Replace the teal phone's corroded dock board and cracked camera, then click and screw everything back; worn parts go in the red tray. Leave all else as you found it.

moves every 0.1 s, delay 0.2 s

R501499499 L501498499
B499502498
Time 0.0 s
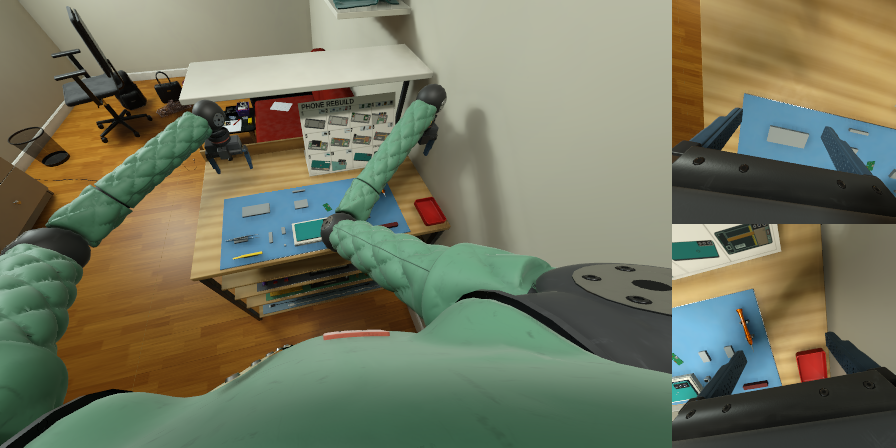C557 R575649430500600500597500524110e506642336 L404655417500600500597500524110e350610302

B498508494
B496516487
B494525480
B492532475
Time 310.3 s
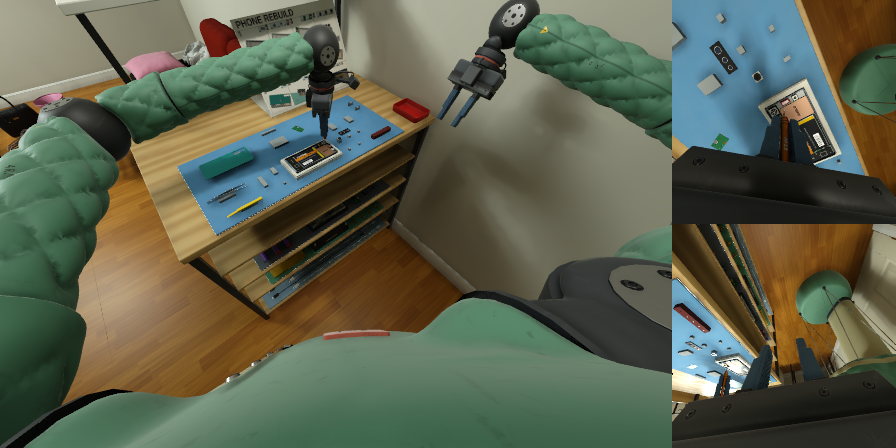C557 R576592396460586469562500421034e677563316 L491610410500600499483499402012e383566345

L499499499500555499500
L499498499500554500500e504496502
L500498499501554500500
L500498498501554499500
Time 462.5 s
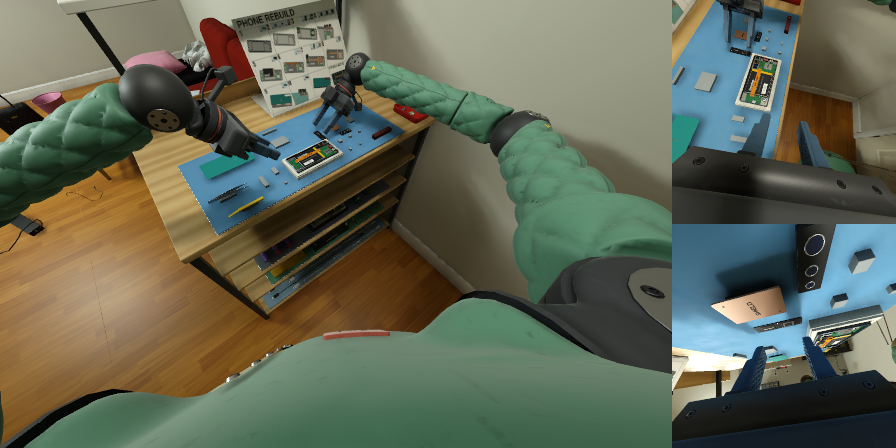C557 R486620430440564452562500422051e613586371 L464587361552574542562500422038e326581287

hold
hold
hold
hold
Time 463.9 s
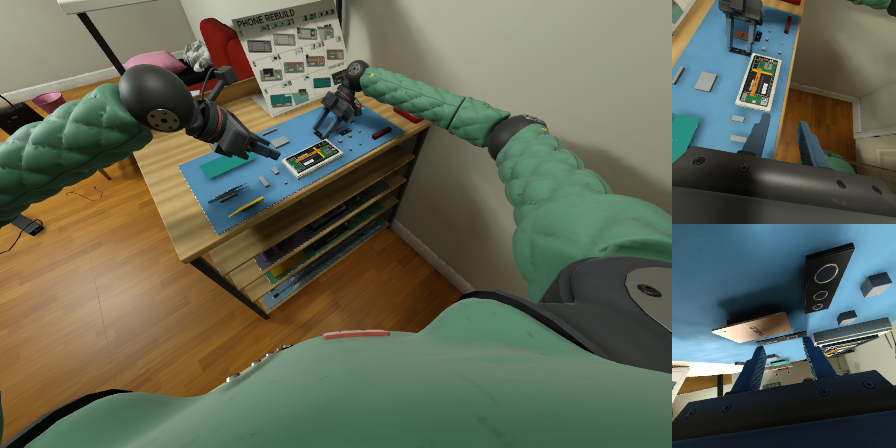C557 R486625430440564453562500421051e613588371 L464587361552574542562500422038e326581287

hold
hold
R500500499500500500497
hold
R500500498500500500497
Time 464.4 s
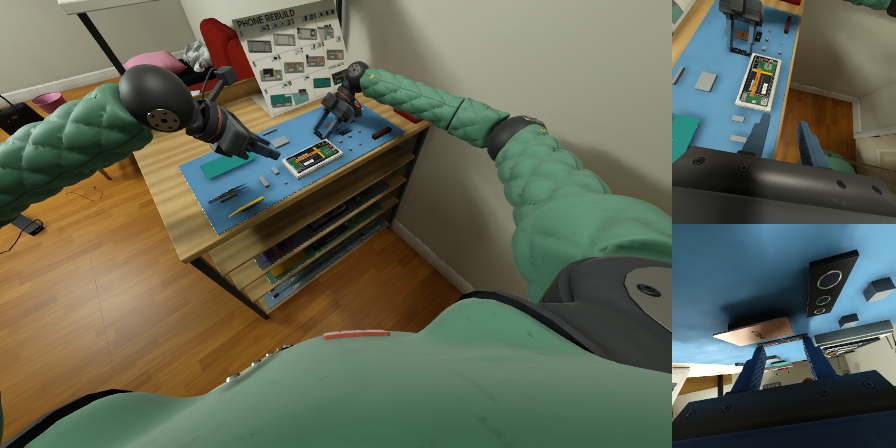C557 R486625431440564453562500421051e613589371 L464587361552574542562500422038e326581287

R500500498500500500497
R500500499501500500497
hold
R500500499500500500497
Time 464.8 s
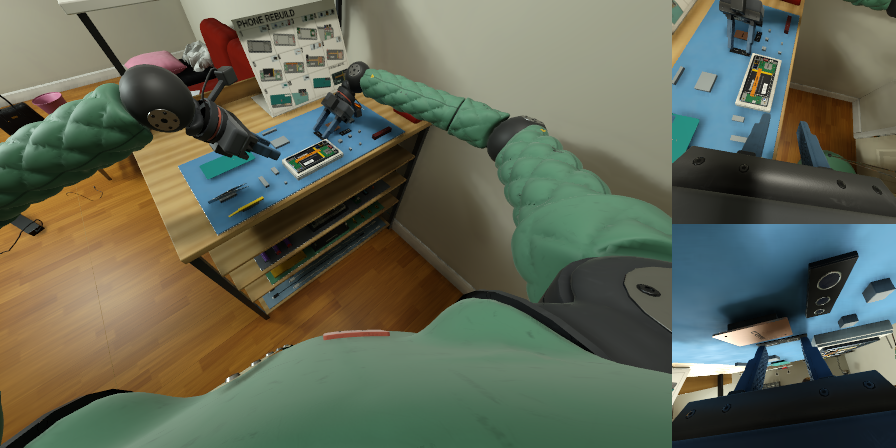C557 R486625430439564453562500421046e613589371 L464587361552574542562500422038e326581287

hold
hold
R499495499
R499488499
R499480497
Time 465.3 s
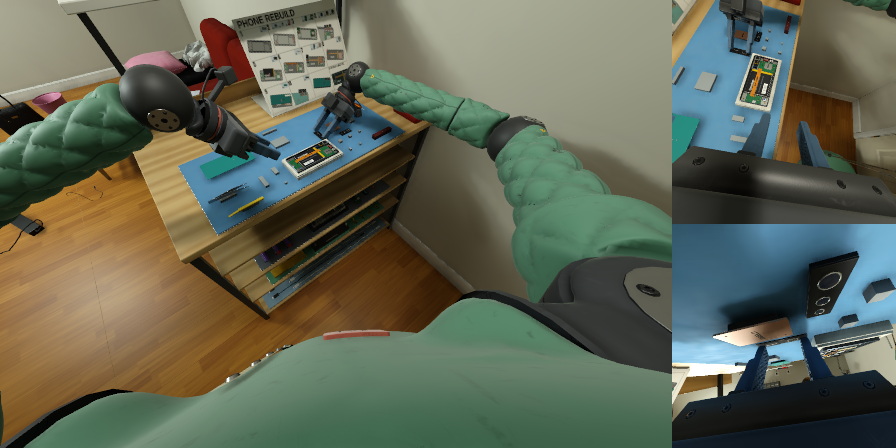C557 R486625431439564453562500421045e613589371 L464587361552574542562500422038e326581287

R499477495
R497480488
R493486480
R487493469
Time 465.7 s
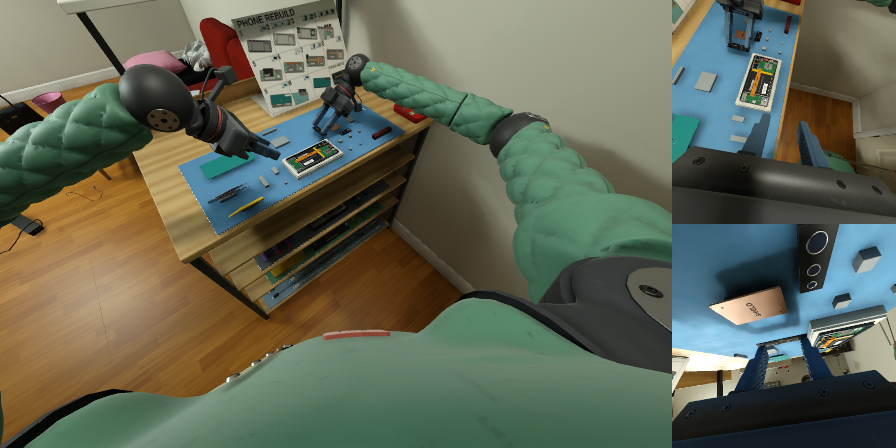C557 R485619430439564453562500421045e614586371 L464587361552574542562500422038e326581287

R483497459e503503498
R481499452
R481498451
R481498453
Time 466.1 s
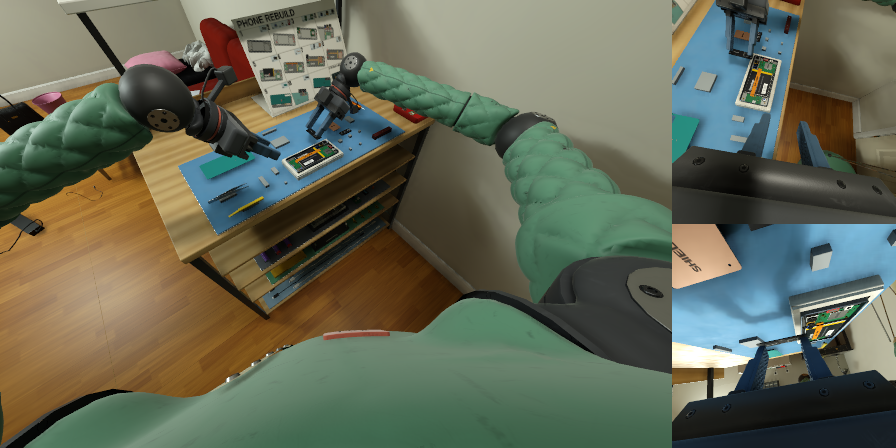C557 R480615417440564453562500421045e617586370 L464587361552574542562500422038e326581287

R482499455
R485499462500499500500
R489499471
R493503481
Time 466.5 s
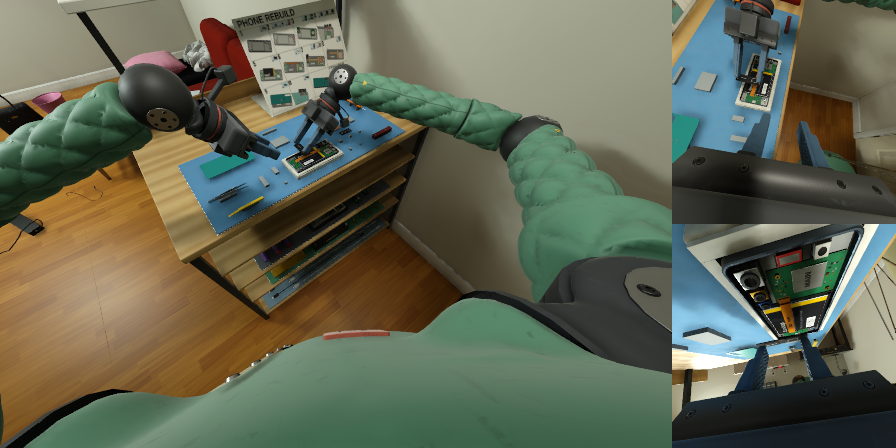C557 R472615397440564453562500421045e619587368 L464587361552574542562500422038e326581287

R497506489e496503501
R499506496
R500504499
hold
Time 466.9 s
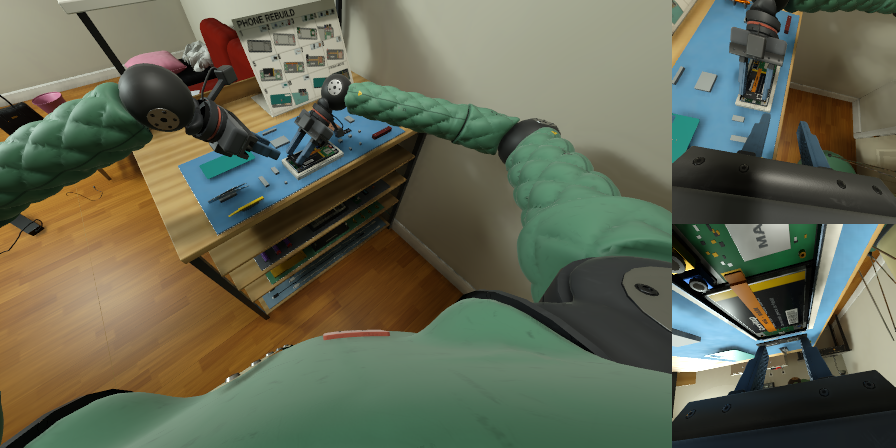C557 R469617388440564453562500422045e619588368 L464587361553574542562500422038e326581287

hold
hold
hold
hold
hold
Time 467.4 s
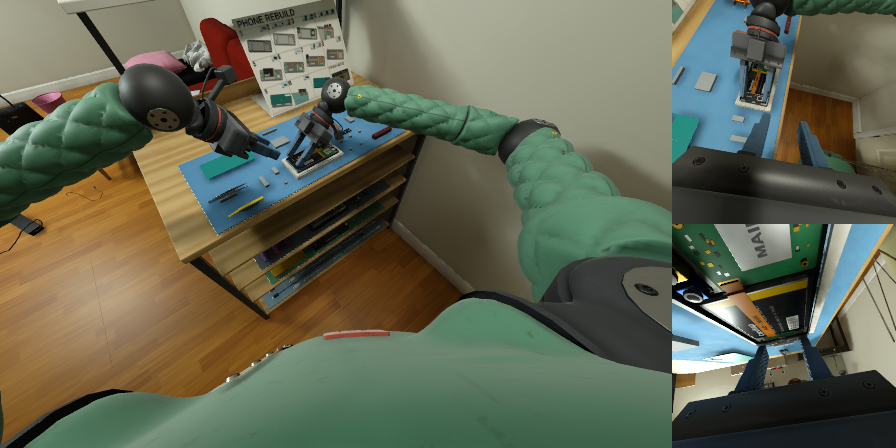C557 R468619388440564452562500422045e619589368 L464587361552574542562500422038e326581287

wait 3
R500500499
R500502500
R500502500
R500502499
R500501499
hold
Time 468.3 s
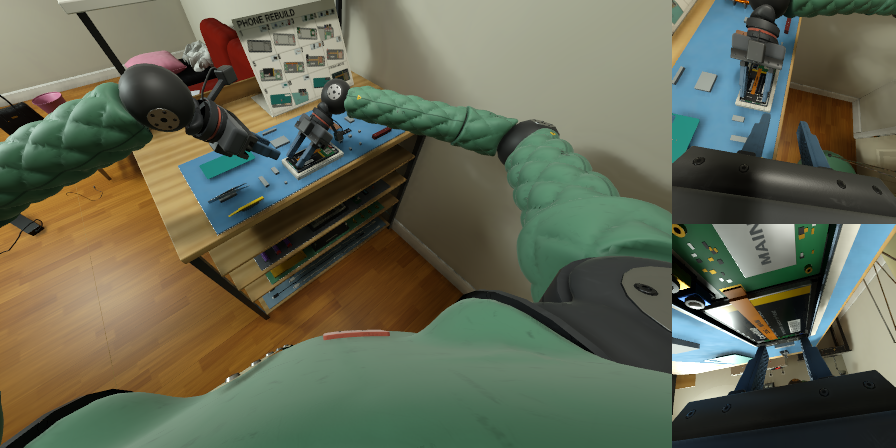C557 R468620388440564452562500422045e619589368 L464587361552574542562500422038e326581287

R500500499
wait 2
R500502499
R500504499
R500505499
R500506499
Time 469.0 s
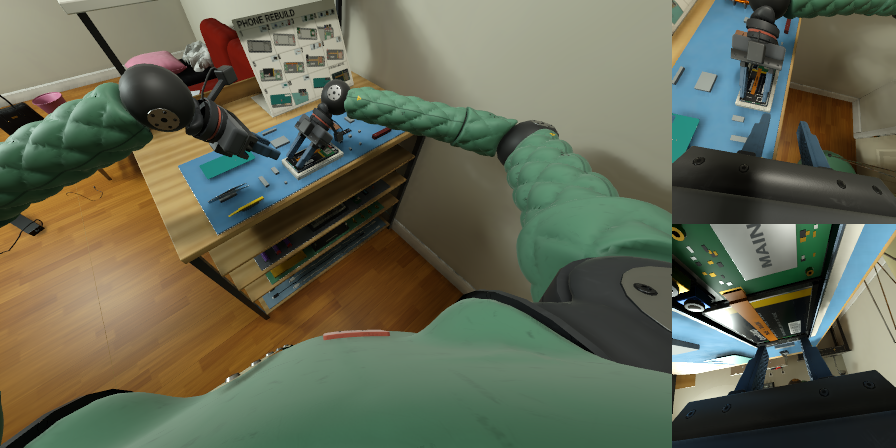C557 R468620388440564452562500422045e619590368 L464587361552574542562500422038e326581287

R500507499
R500508499
hold
hold
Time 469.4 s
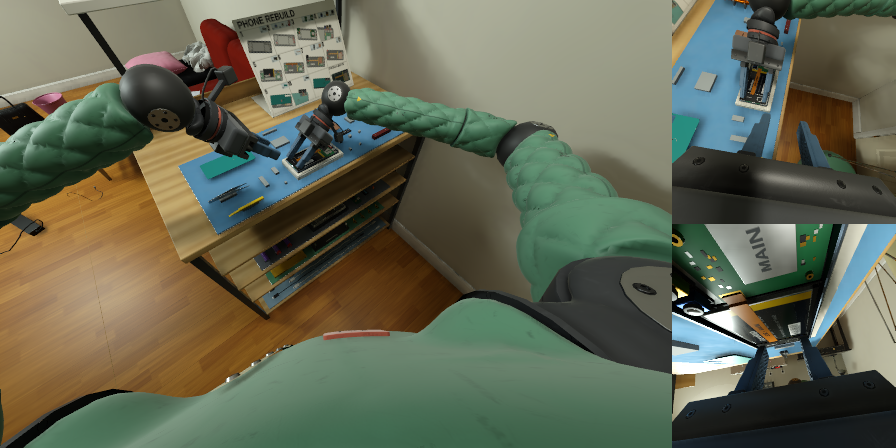C557 R468620389439563452562500422045e619590368 L464587361552574542562500422038e326581288

R500505499
R500503499
R500501499
R500499499
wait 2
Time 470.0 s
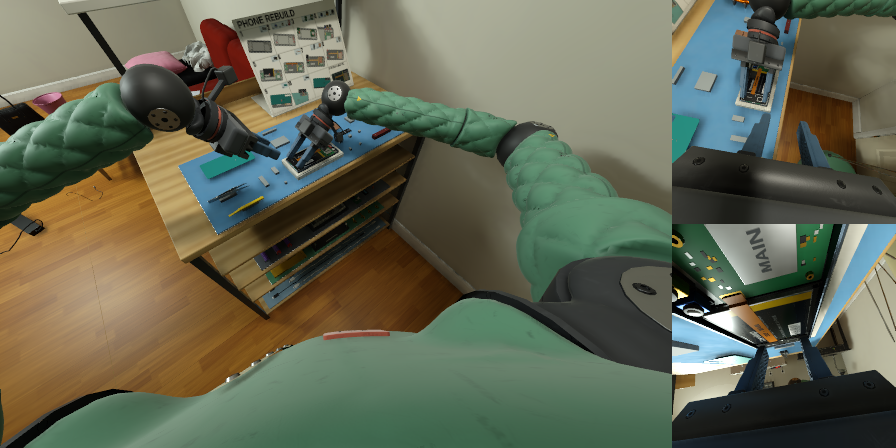C557 R468620388440563452562500422045e619590368 L464587361552574542562500422038e326581287

R500499499501500500503
hold
hold
R500499499
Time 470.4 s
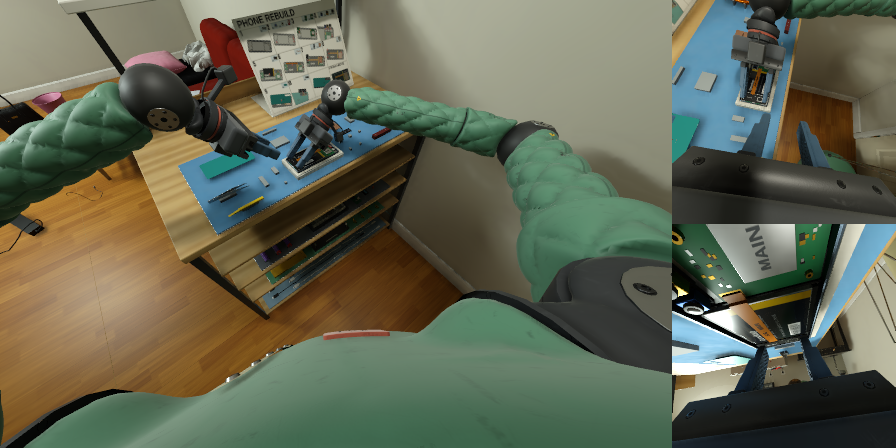C557 R468620388440564452562500422048e619590368 L464587361552574542562500422038e326581287

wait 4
R500493499
R501487500500501499495
R503486505500504497500
R505489511499509495500
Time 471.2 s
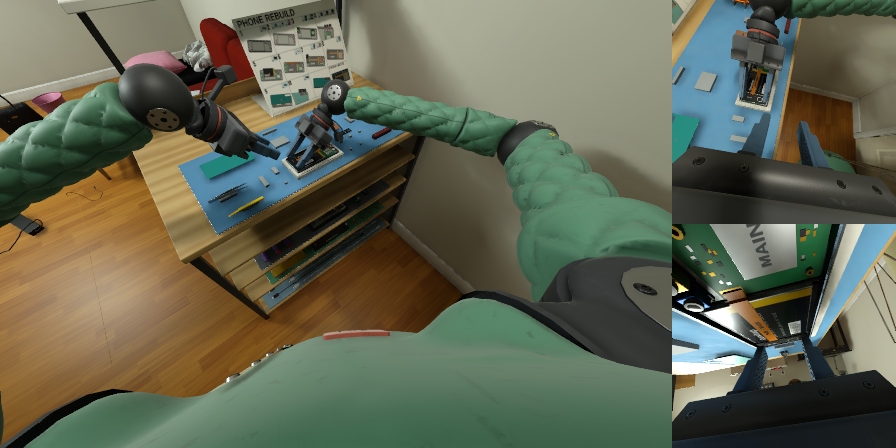C557 R468619388440564452562500422048e619590368 L464587361552574542562500422038e326581287

R510494521499516490500
R515498531498523485500
R519498538498528481500
R522499542498532479500
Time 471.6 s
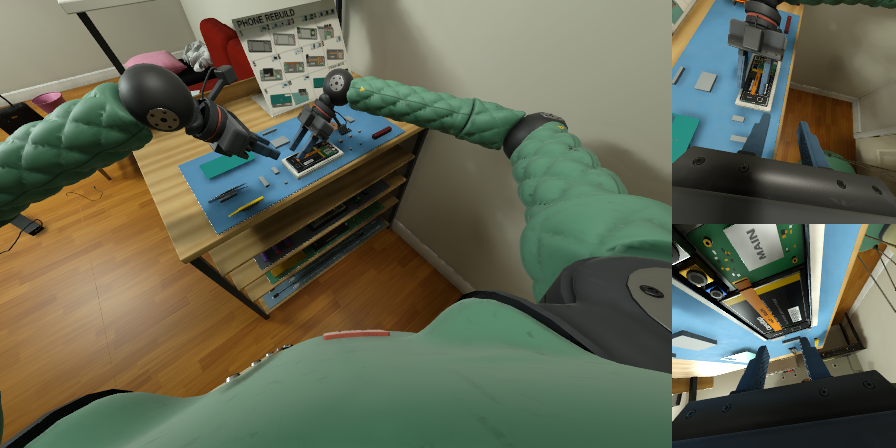C557 R470615393440569460551494414043e621584369 L464587361553574542562500422038e326581287

R523498544498533478500e495466509
R523499543498533478500
R523498541498532479500
R524499540498532479500
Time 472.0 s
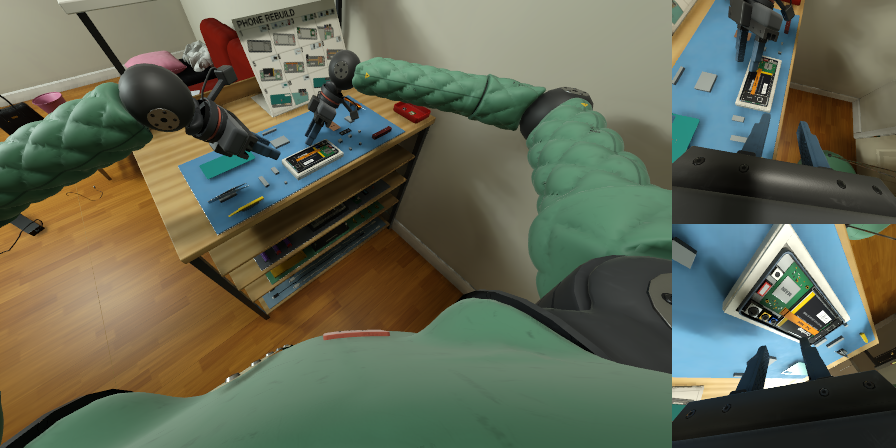C557 R479616411450585482504482402043e623570371 L464587361552574542562500422038e326581287

R524498540499532478500
R524497539499531478500
R520497532498526482500
R517498525498522485500
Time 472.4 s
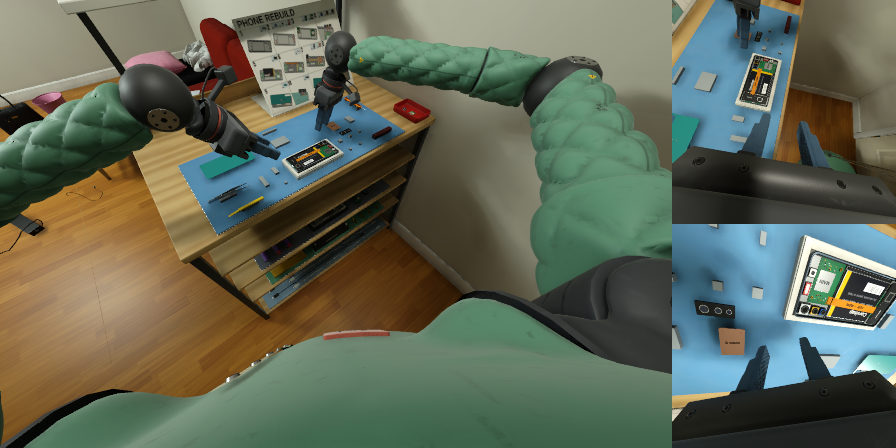C557 R490616430475597498452486413043e617559375 L464587361552574542562500422038e326581287

R512500518499516489500e476491510
R508504511500510493500
R504510504
R502515500500501499500
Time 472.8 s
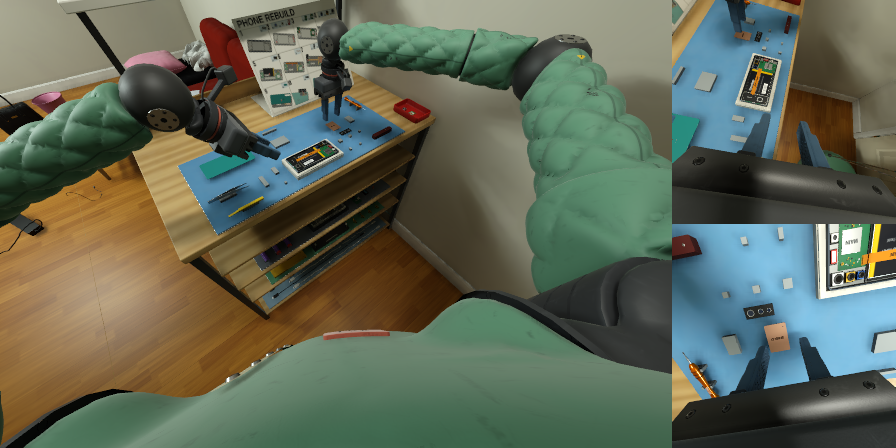C557 R497615442497600500424498435043e609552378 L464587361552574542562500422038e326581287

R501512499
R500506500
R500502499
hold
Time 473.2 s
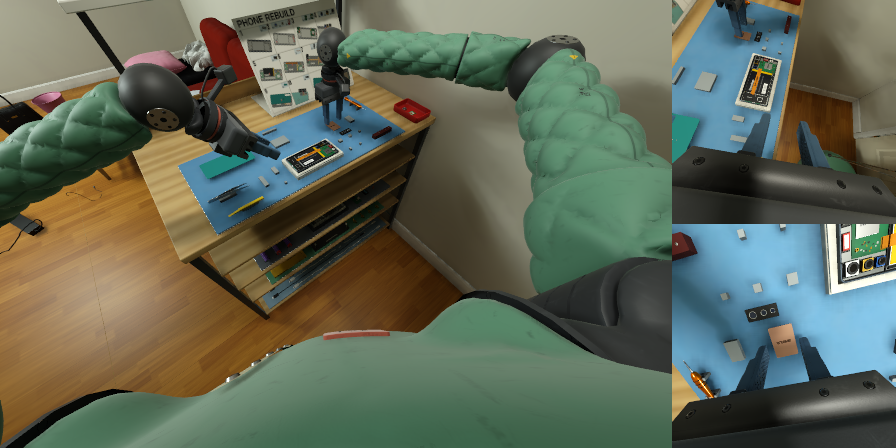C557 R498621443500600500422500438043e607554379 L464587361552574542562500422038e326581287

hold
hold
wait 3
R501501499
R501504499500499499500
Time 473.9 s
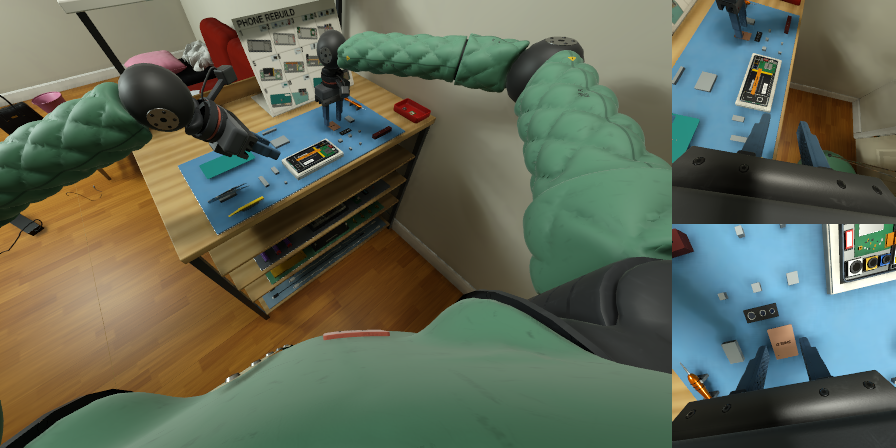C557 R498622443500600500422500438043e607554379 L464587361552574542562500422038e326581287

R501504499
R500502499500499500500
hold
hold
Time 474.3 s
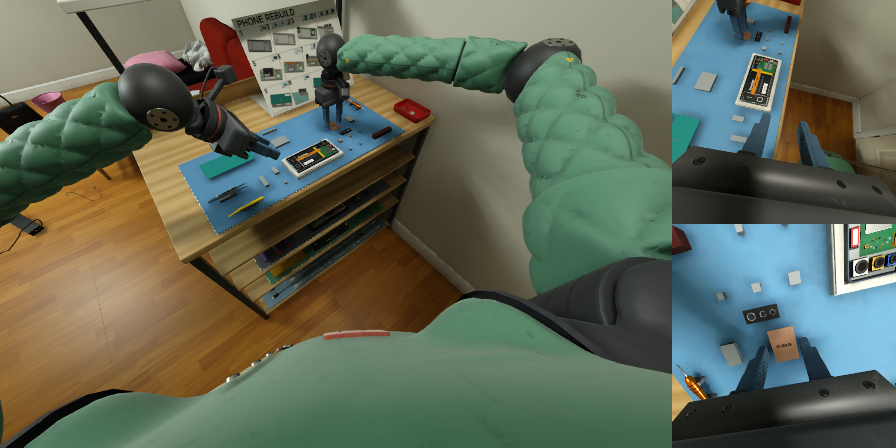C557 R498623443501600500422501437043e607555379 L464587361552574542562500422038e326581287

hold
R500500499
R500501499
R500502499
R501501499
R501501499
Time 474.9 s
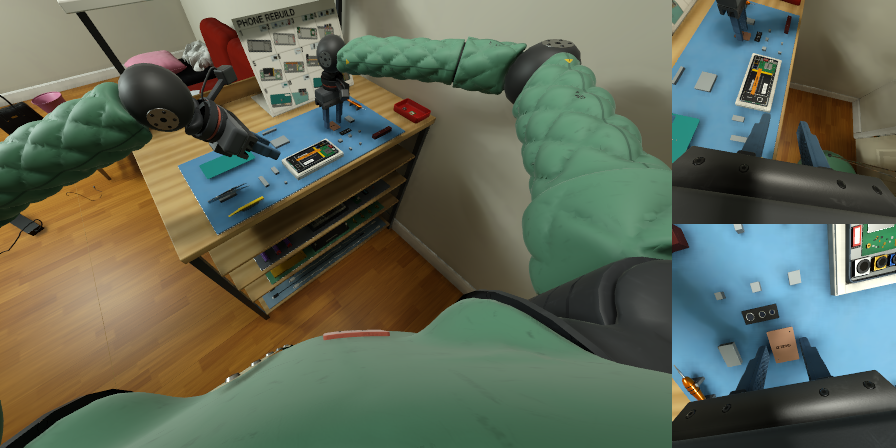C557 R498624443500600500423500437043e607555379 L464587361552574542562500422038e326581287

hold
hold
hold
R500498499500500500497
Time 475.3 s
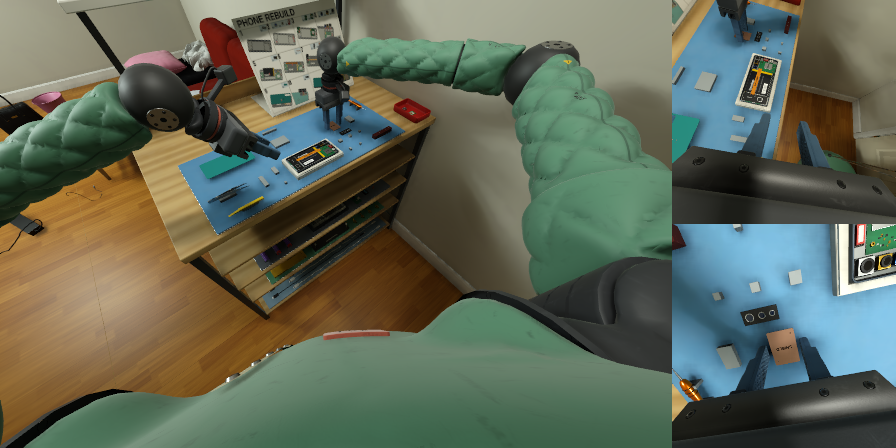C557 R498625443500600500423500437043e607556379 L464587361552574542562500422038e326581287

hold
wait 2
R501499499500500500497
hold
R500499499501500500497
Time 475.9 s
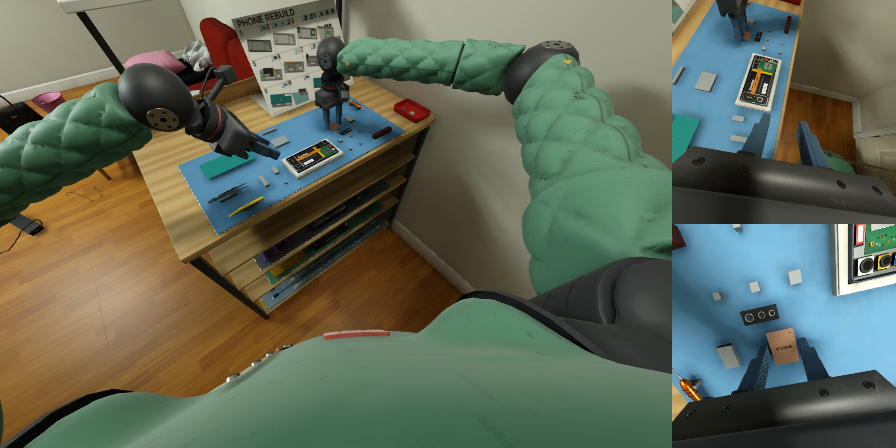C557 R498625443501600500423500437040e607556379 L464587361553574542562500422038e326581287

R500498499
R500498499500500500497
hold
hold
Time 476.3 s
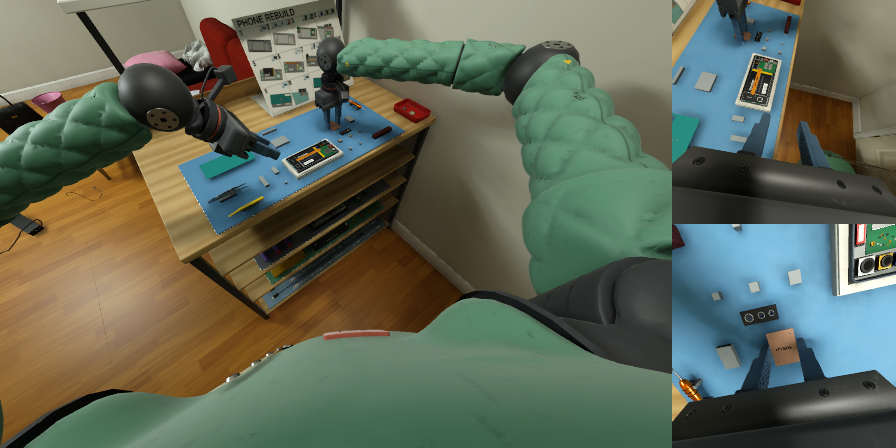C557 R498625443501600501423501437035e607556379 L464587361552574542562500422038e326581287

R501499499500500500496
R501498499500500500509
hold
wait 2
R500499499
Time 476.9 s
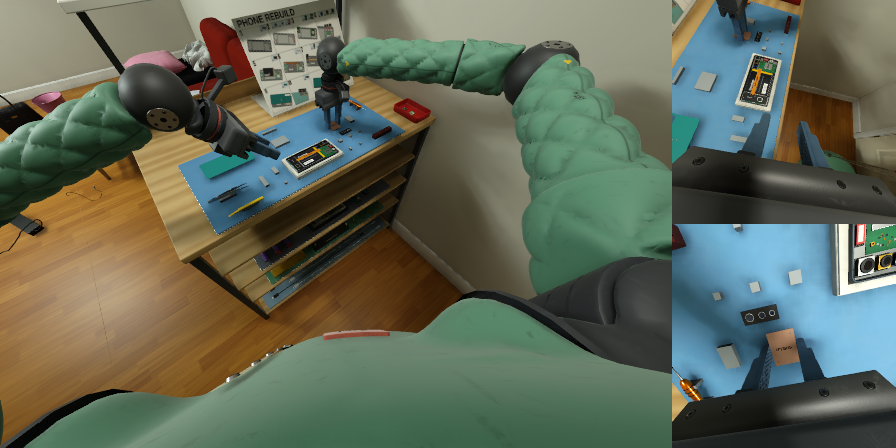C557 R498625443501600500423501437035e607556379 L464587361552574542562500422038e326581287

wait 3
R501492499
R501486498
R500481496
R499481492
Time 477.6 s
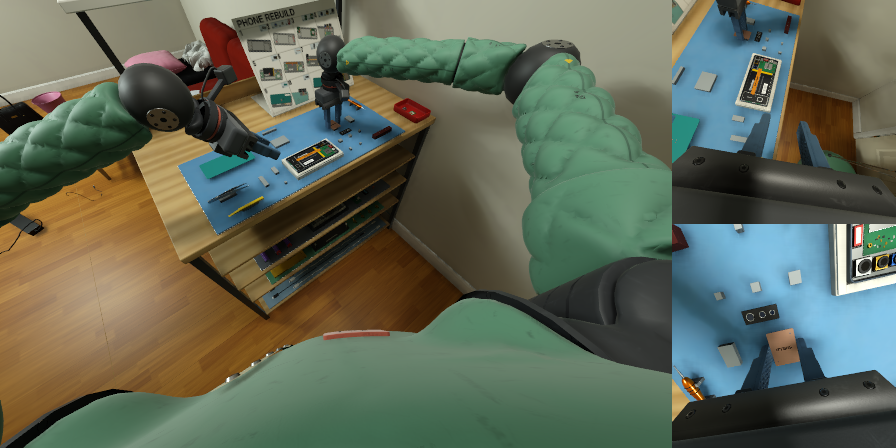C557 R498623443501600500423501437035e607555379 L464587361553574542562500422038e326581287

R498485482
R497492470
R495496458500501500500
R494498450e508499497
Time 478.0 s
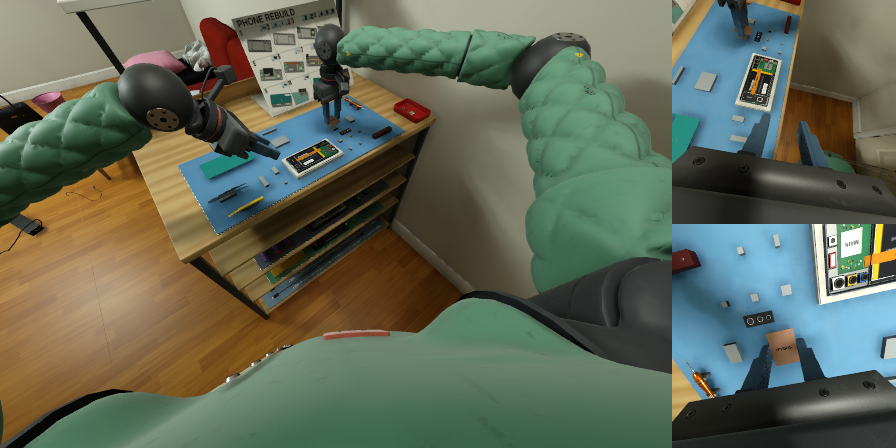C557 R497617437501600500423501437035e609552378 L464587361553574542562500422038e326581287

R494499447
R494499451499501500500
R494499459
R496500468
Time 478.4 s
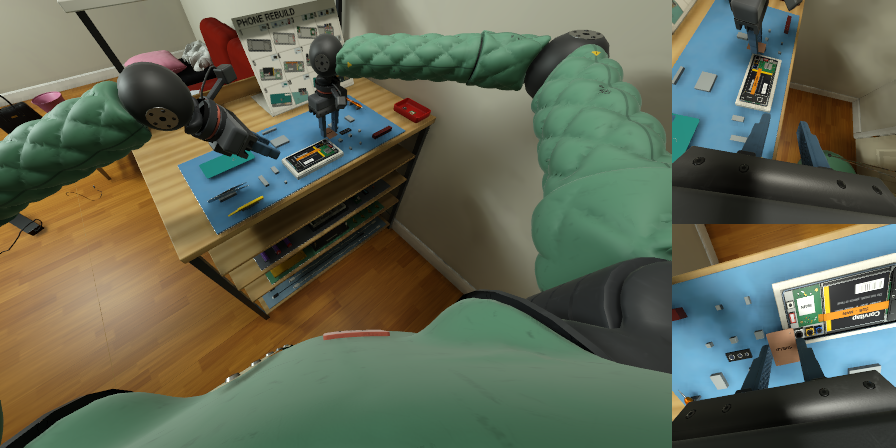C557 R495617417501600501422501437035e614551376 L464587361553574542562500422038e326581287

R498504479
R499507489
R500507494
R500505498
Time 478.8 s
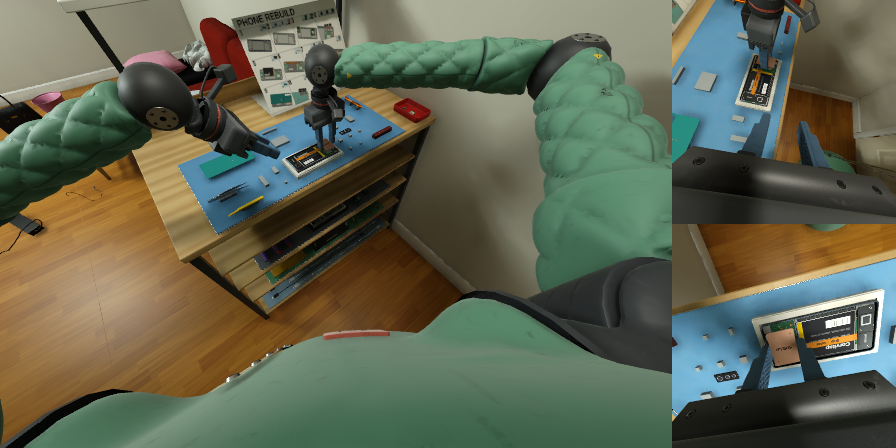C557 R493618405501600500422501438035e615552376 L464587361553574542562500422038e326581287

hold
hold
R501498499
hold
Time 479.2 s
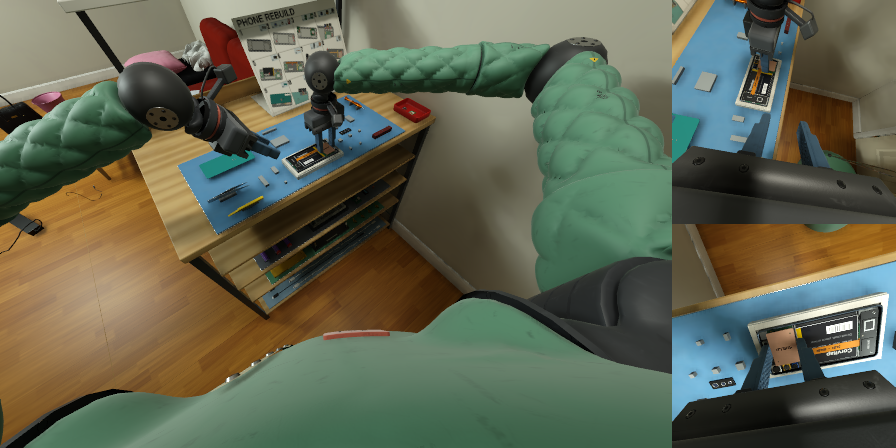C557 R493620405501600500422500438035e615553376 L464587361553574542562500422038e326581287

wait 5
R500500499
R500502499
R500502499
R501502499
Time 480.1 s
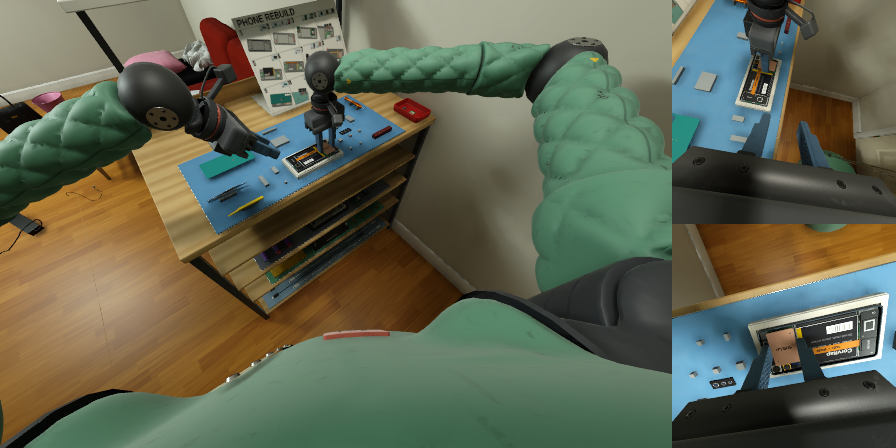C557 R493620405501600500422501438035e615553376 L464587361552574542562500422038e326581287

R501501499
hold
hold
R501501499500500500510
R501501499500500500504
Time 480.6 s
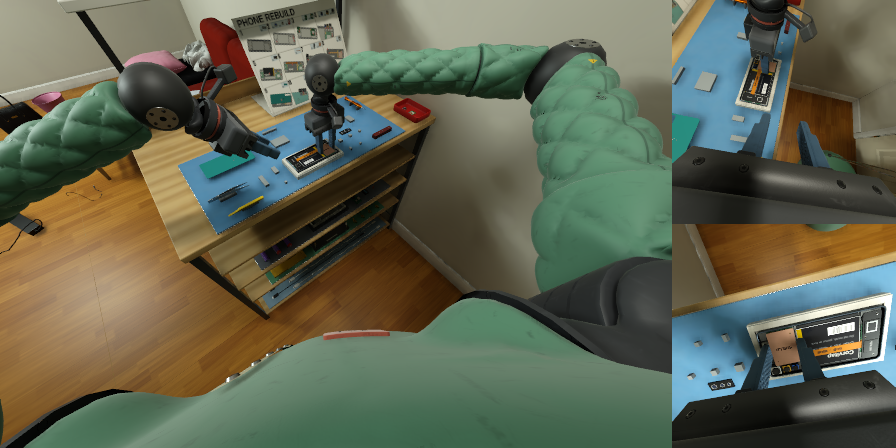C557 R493621405501600500422501438035e615554376 L464587361553574542562500422038e326581287

hold
hold
hold
hold
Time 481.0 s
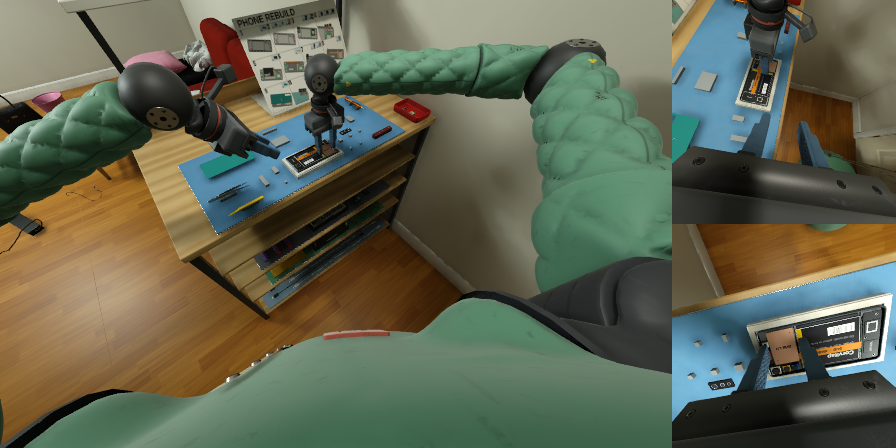C557 R493621405501600501422501438039e615554376 L464587361553574542562500422038e326581287

hold
R500497499
R500493499
R500492498
R501493498
R501495499
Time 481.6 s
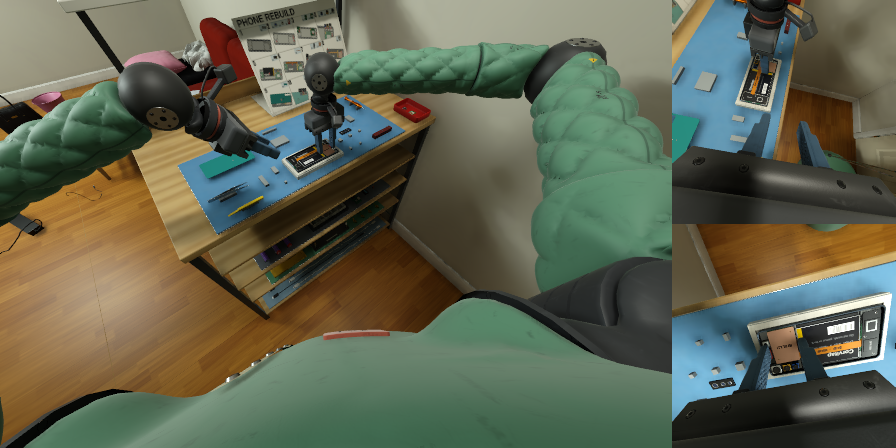C557 R493620405501600500422501438039e615553376 L464587361553574542562500422038e326581287

hold
hold
hold
hold
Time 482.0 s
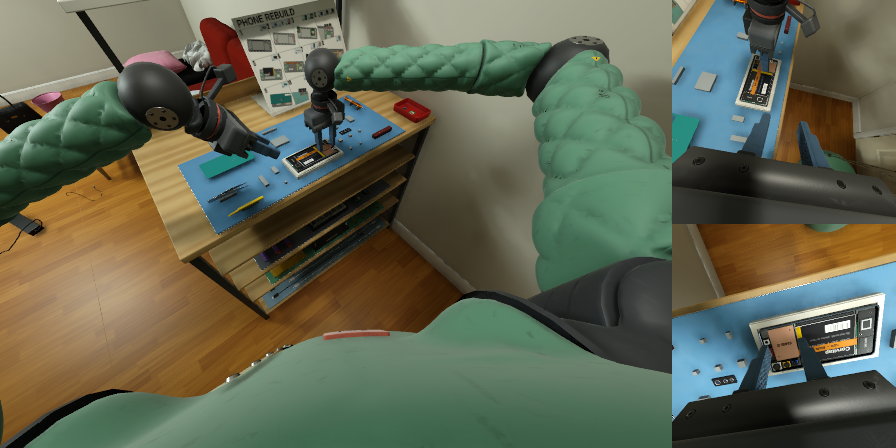C557 R493619405501600500422501438039e615553376 L464587361552574542562500422038e326581287

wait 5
R500499499500500501461
R500500499
R500502499
R500503499500499500500
hold
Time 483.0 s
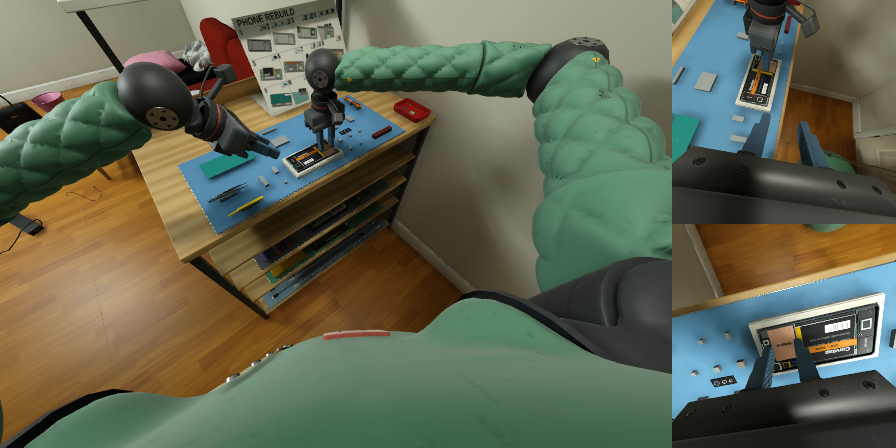C557 R493619405500600500422500438017e616553376 L464587361552574542562500422038e326581287

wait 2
R501500499
R501501499
R501502499
R500501499
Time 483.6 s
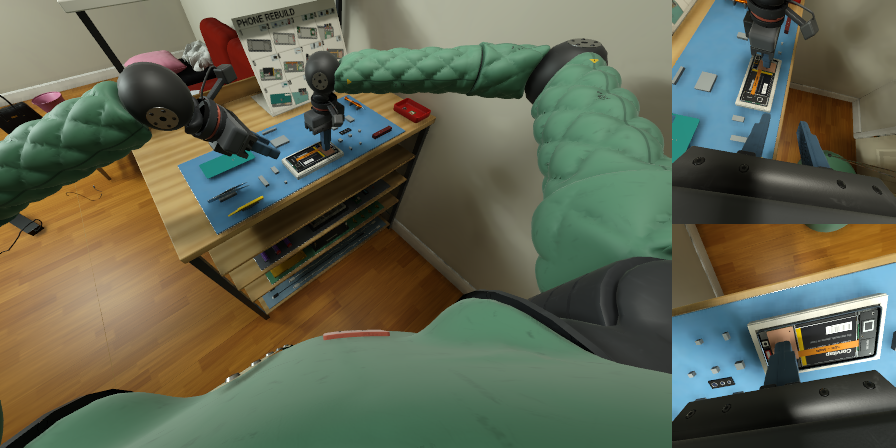C557 R493620405500600500422500437000e616554376 L464587361553574542562500422038e326581287

R500500499
hold
hold
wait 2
R500500499500501500500
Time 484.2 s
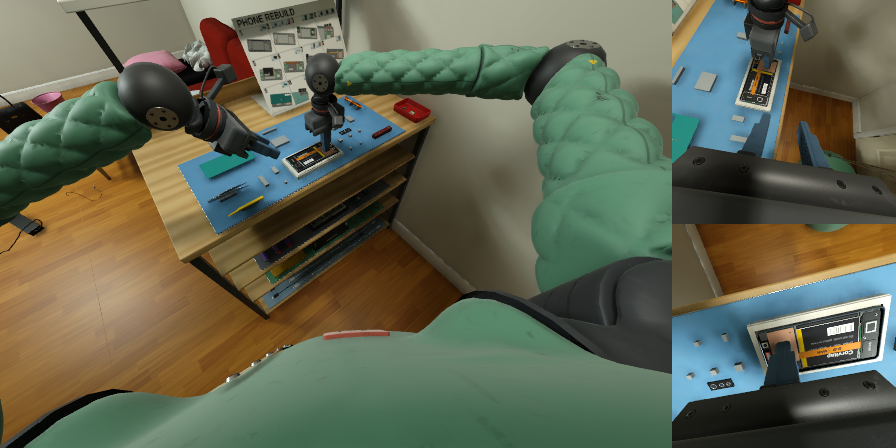C557 R493621405500600500422500437000e616554376 L464587361552574542562500422038e326581287

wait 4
R500501499
R500503499
R500504499
R501505499
R500506499
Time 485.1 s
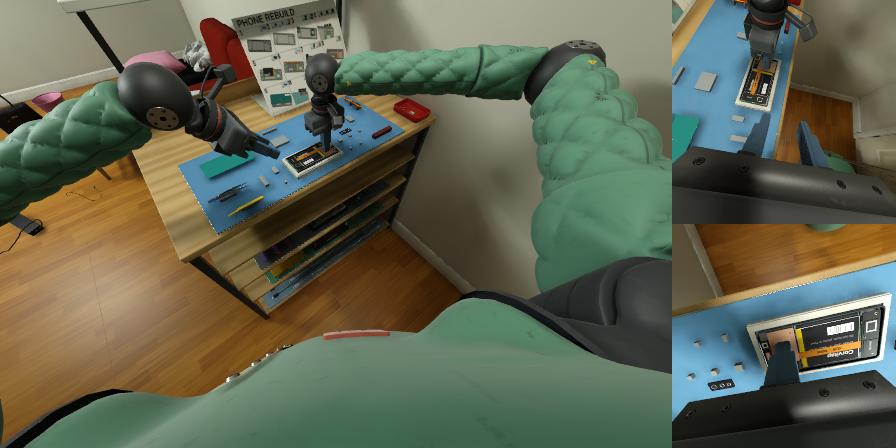C557 R493621405500600500422500438000e615554376 L464587361552574542562500422038e326581287

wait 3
R500504499
R500502499
R500500499e498501501
R500499499e498500501
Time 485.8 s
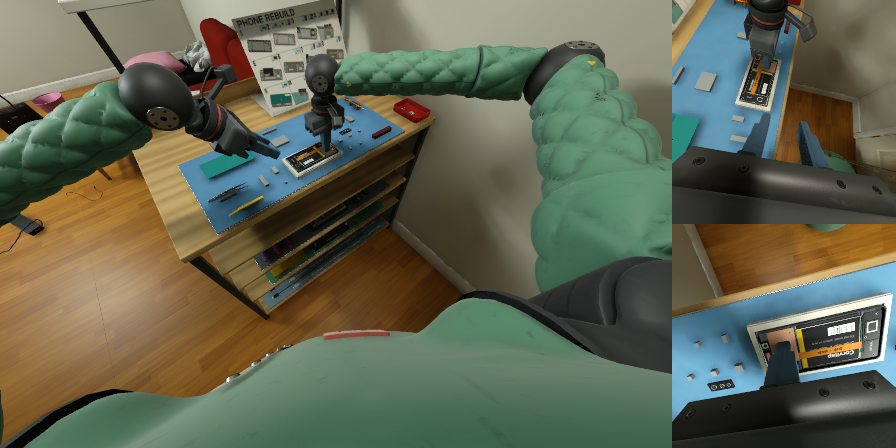C557 R493622405500600500422500438000e615555376 L464587361553574542562500422038e326581288

Re497500502
Le501504501
Re497504501
Le501499500
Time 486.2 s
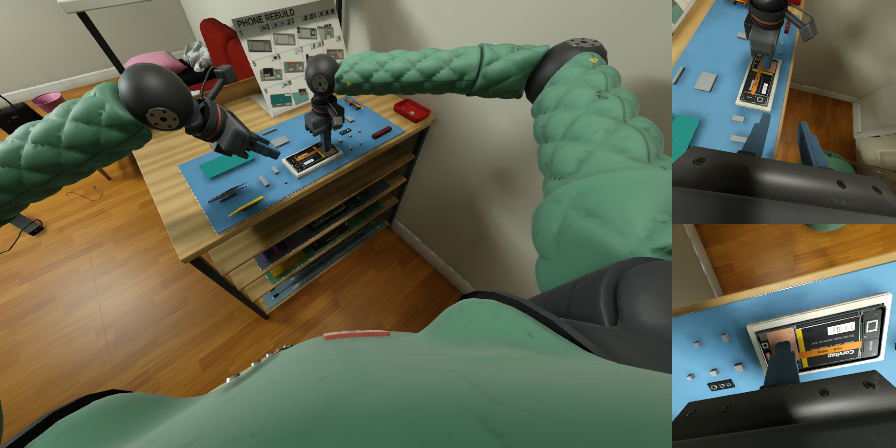C557 R493621405500600500422500438000e615552376 L464586361553574542562500422038e326580287

R501500498e498506501
Re496500502
hold
hold
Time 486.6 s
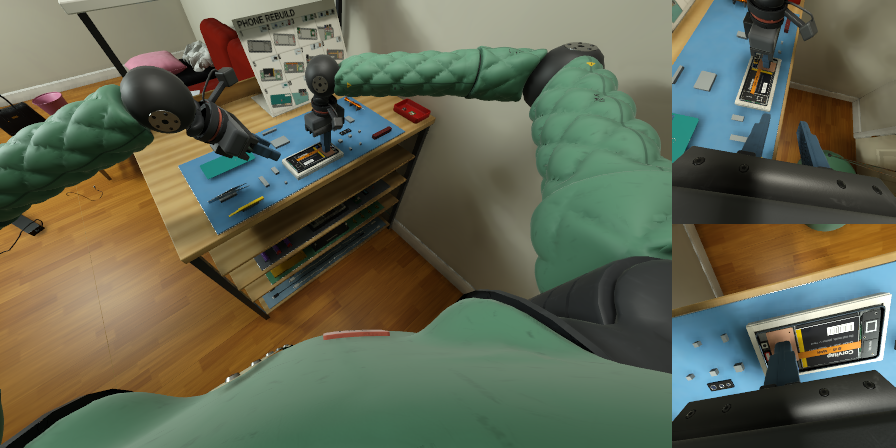C557 R493622405500600500422500438000e616556376 L464588361552574542562500422038e326582287

R501492499
R501485499
R502481503
R505482508500500500527 L501498500
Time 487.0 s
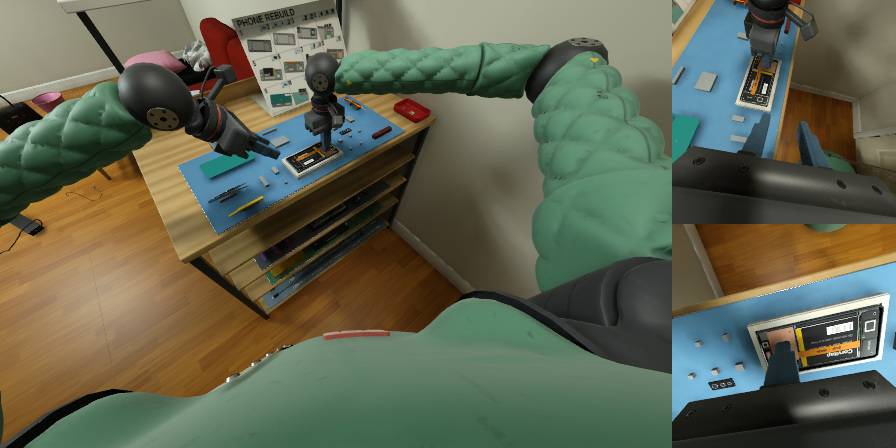C557 R493620404500600500422500438000e616553375 L464587361553574542562500422038e326581287

R510489519 L500497505
R515495530 L499494512
R520498540499500499500 L498489525
R523499546 L497485537
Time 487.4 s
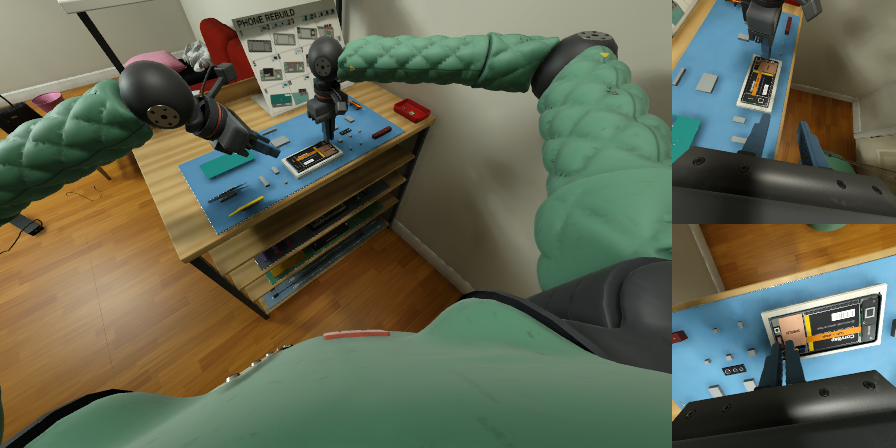C557 R496615411500600500422500438017e617551375 L464586363553574542562500422038e327581288

R523499547e497500502 L496483544
R524498548500500500500 L496481546
R524497547500500499500 L496482541
R524498547500500499500 L496485535
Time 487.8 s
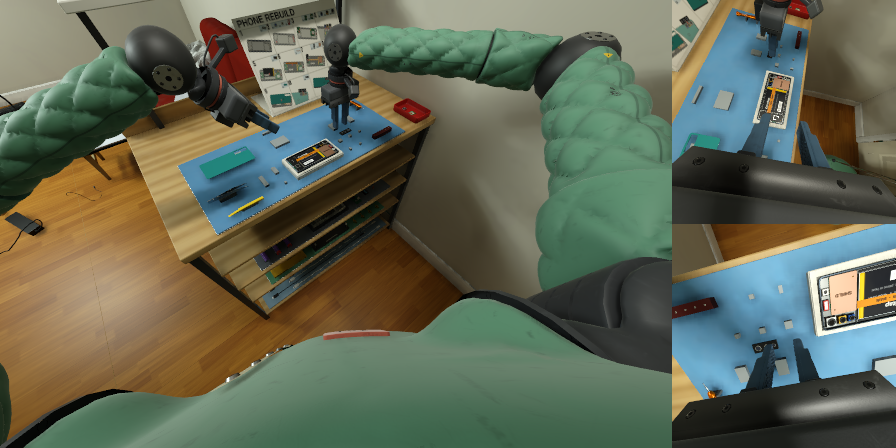C557 R505615430501600498422500438027e618551374 L462581379553574541562500422038e330579294

R522498546 L496488526
R523498547500500499500 L498490518
R522498544 L499494510
R520498540 L499496505
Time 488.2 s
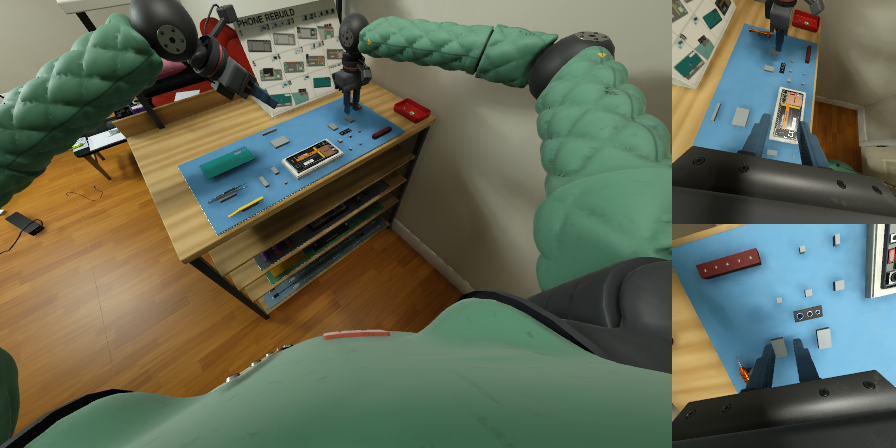C557 R516615452502600497422500438027e616551375 L461575393553574541562500422038e335576302

R516498533500500499500
R511500524
R506505513
R503510506
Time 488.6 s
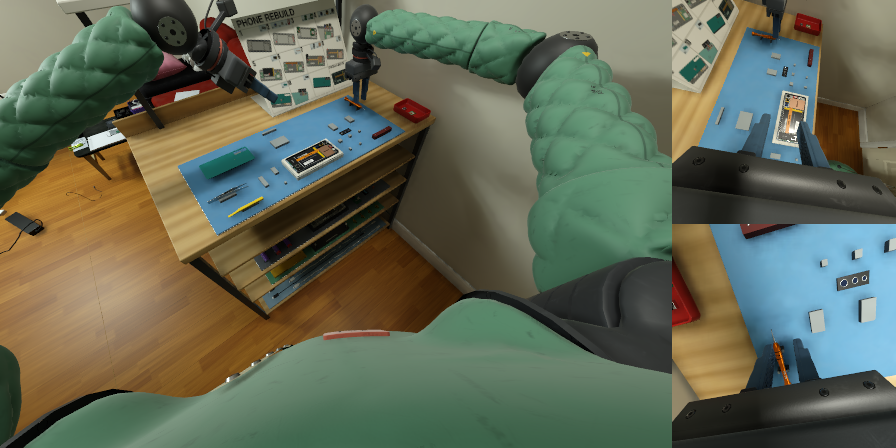C557 R524615468503600496422499438027e610552377 L461574396552574542562500422038e336576303

R501509501
R500505499
hold
R499499499
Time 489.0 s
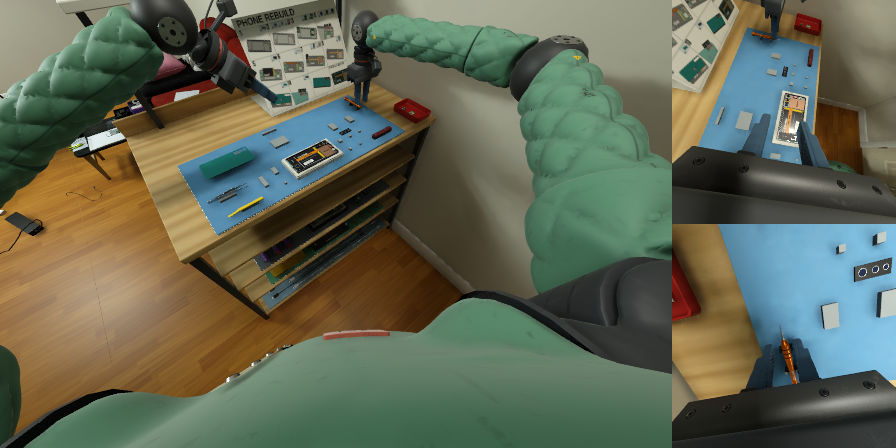C557 R525619471503600496422500438027e608553378 L461574395552574542562500422038e336576303

hold
hold
hold
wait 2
R500502499
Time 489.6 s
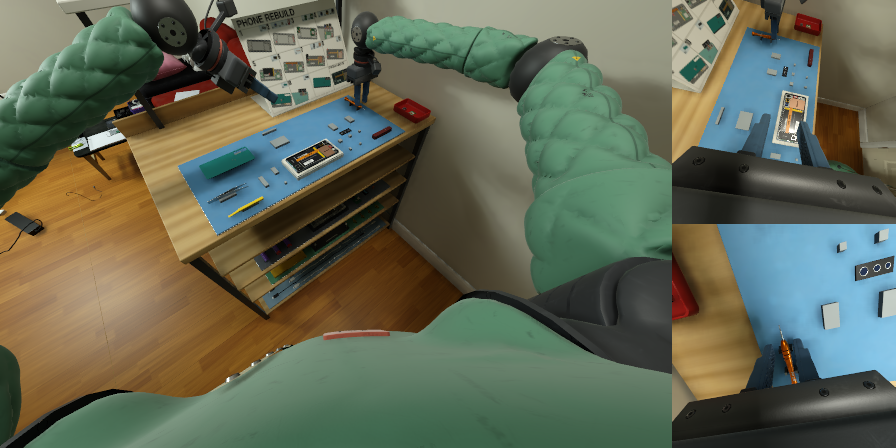C557 R525619471503600496422500438027e608554378 L461574396552574542562500422038e336576303

R500505499
R500507499e489506504
R500508499e489506504
R500506499e489506504
R500503498
